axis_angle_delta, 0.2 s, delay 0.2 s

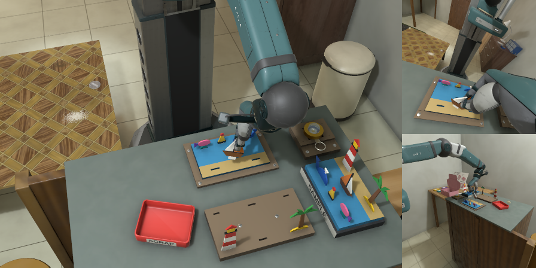R 619 -73 1018, 2 -25 -97, -91 41 -12, 0, tips 15 39 124, 16 52 126, 6 44 68. Base. Camera 1121 -341 1717, -60 22 -77, 34 94 0

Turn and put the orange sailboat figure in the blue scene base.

position: -2.6 0.3 -1.3; rotation: 0.58 0.42 0.70 17.0; thumb: 0.0 0.6 -0.2; index: 0.1 -0.6 -0.2; middle: 0.0 0.0 0.1
base: 0.0 0.0 0.0
